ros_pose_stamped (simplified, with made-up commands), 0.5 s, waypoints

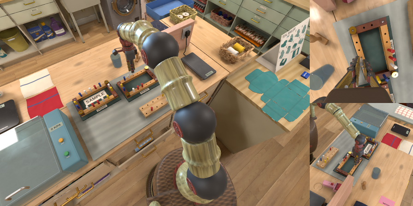R 759 173 106, 0 1 -100, -99 -15 0, 11. Camera 46 179 841, 49 -12 -86, -22 -97 0
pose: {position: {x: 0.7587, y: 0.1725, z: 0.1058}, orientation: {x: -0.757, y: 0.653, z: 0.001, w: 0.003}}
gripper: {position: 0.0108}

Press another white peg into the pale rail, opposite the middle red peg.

pose: {position: {x: 0.7576, y: 0.1713, z: 0.0948}, orientation: {x: -0.758, y: 0.653, z: 0.001, w: 0.002}}
gripper: {position: 0.0000}
